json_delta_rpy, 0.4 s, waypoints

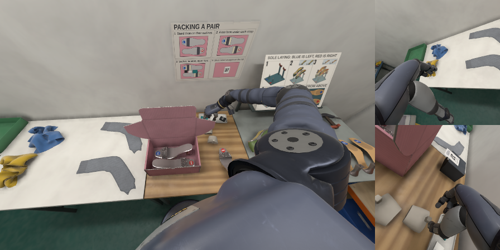R 472 -468 103, -2 -1 -100, 53 85 -2, 20, tips 15 22 124, 15 71 125, 6 43 74, -10 40 66, -21 39 60. L 404 440 482, 0 0 -100, -100 0 0, 96, tips 15 12 123, 21 -106 124, 4 -106 125, -13 -107 122, -28 -104 102. Base. Head -34 53. Camera 112 -42 765, 50 -34 -80, -56 -83 0

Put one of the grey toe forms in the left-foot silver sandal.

{"right": {"position": {"x": 9.3, "y": -4.7, "z": -13.2}, "rotation": {"roll": 0.6, "pitch": -1.1, "yaw": 0.6}, "thumb": {"thumb_x": -0.6, "thumb_y": 0.1, "thumb_z": 0.0}, "index": {"index_x": -0.2, "index_y": 0.1, "index_z": 0.0}, "middle": {"middle_x": -0.1, "middle_y": 0.1, "middle_z": 0.6}, "ring": {"ring_x": 0.2, "ring_y": 0.1, "ring_z": 0.5}, "little": {"little_x": 0.1, "little_y": 0.0, "little_z": 0.5}}, "left": {"position": {"x": -0.4, "y": 0.0, "z": -0.2}}, "head": {"pan": 0.2, "tilt": 0.0}}
